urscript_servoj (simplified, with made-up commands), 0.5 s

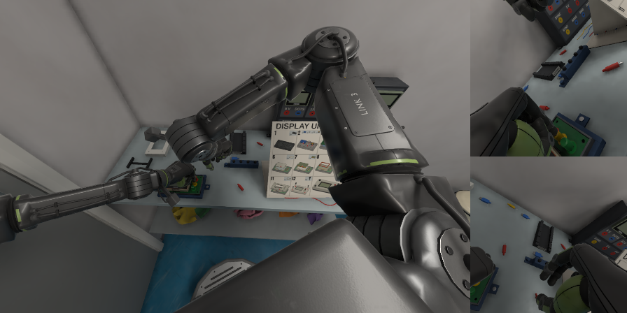R joints 109 23 -107 124 75 -100 139, 404 -102 202, 0 1 -100, 76 -65 0, 19, tips 15 30 124, 24 64 125, 6 64 125, -10 41 66, -22 39 59. L joints 83 30 -114 102 32 -20 56, 470 -24 55, 12 -22 -97, -52 82 -25, 0, tips 21 -44 80, 18 -47 124, 6 -44 74, -10 -40 66, -23 -38 60. Torso joints 430. Base. Head -25 49. Camera 94 -33 595, 59 -27 -76, -42 -91 0
right: servoj([1.9095, 0.4068, -1.8706, 2.1664, 1.3140, -1.7520, 2.4242])
right: rq_move(205)
right: set_thumb([0.015, 0.030, 0.124])
right: set_index([0.024, 0.064, 0.125])
right: set_middle([0.006, 0.064, 0.125])
right: set_ring([-0.010, 0.041, 0.066])
right: set_little([-0.022, 0.039, 0.059])
left: servoj([1.4559, 0.5261, -1.9966, 1.7871, 0.5513, -0.3456, 0.9822])
left: rq_move(255)
left: set_thumb([0.021, -0.044, 0.080])
left: set_index([0.018, -0.047, 0.124])
left: set_middle([0.006, -0.044, 0.074])
left: set_ring([-0.010, -0.040, 0.066])
left: set_little([-0.023, -0.038, 0.060])
set_torso([0.430])
set_base([0.000, 0.000, 0.0000])
set_head([-0.4359, 0.8636])

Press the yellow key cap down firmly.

right: servoj([1.9084, 0.4071, -1.8716, 2.1616, 1.3128, -1.7498, 2.4195])
right: rq_move(206)
right: set_index([0.024, 0.064, 0.126])
right: set_ring([-0.010, 0.040, 0.066])
right: set_little([-0.021, 0.039, 0.059])
left: servoj([1.4320, 0.5312, -1.9922, 1.7731, 0.5341, -0.3368, 0.9772])
left: set_index([0.017, -0.048, 0.125])
left: set_middle([0.006, -0.043, 0.074])
left: set_ring([-0.010, -0.040, 0.067])
set_base([0.000, 0.000, 0.0002])
set_head([-0.4338, 0.8631])
